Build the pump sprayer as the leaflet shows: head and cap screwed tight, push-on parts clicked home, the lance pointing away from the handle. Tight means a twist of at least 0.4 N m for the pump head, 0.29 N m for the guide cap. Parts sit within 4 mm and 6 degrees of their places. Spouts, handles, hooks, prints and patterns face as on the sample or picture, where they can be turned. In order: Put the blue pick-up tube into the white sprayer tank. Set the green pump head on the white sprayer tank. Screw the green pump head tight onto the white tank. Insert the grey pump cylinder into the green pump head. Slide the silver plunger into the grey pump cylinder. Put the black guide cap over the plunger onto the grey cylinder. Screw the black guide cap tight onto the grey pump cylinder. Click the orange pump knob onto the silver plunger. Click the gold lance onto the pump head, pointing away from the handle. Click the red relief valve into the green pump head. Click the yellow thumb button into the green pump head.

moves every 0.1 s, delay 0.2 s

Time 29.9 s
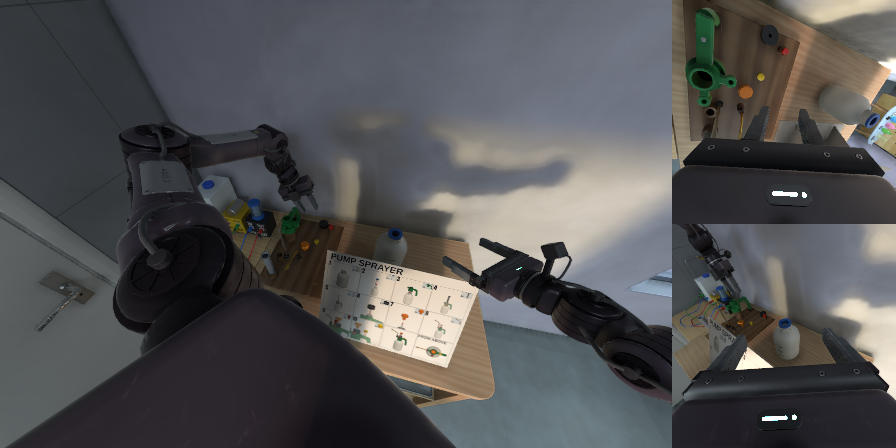C548 R576613328459538583590500544110e615551203 L475650399535594496594465500042e423556336 E548548

L465512509498480515500
L466515508499480515500
L469517507500482514500
L480518504501489509500
L492517500501495503500
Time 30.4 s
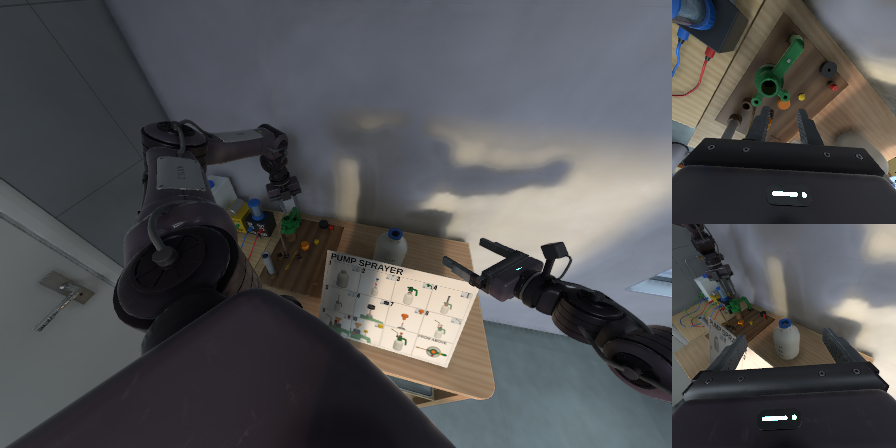C548 R576613328459538583590500544110e615551203 L455657405508600499592493538039e429556340 E548548

L498509498
hold
hold
L500499498
hold
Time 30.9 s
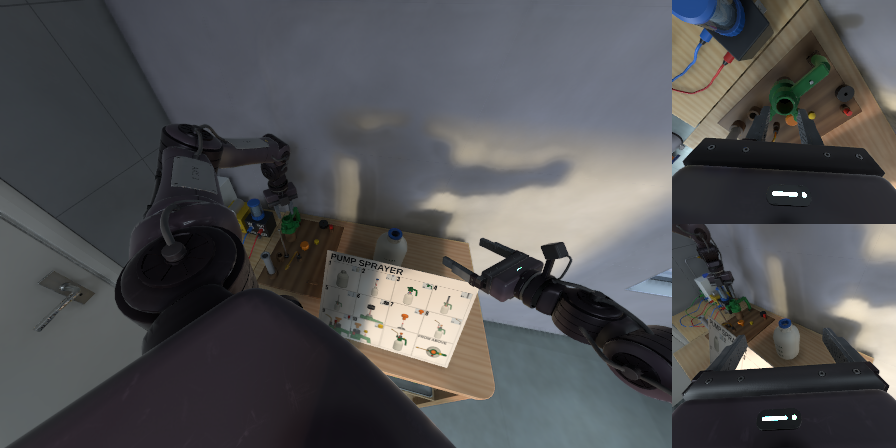C548 R576613328459538583590500544110e615551203 L450664407500600500588500548039e433558342 E548548

hold
hold
L500506499
L500514500500500501500
L500516500
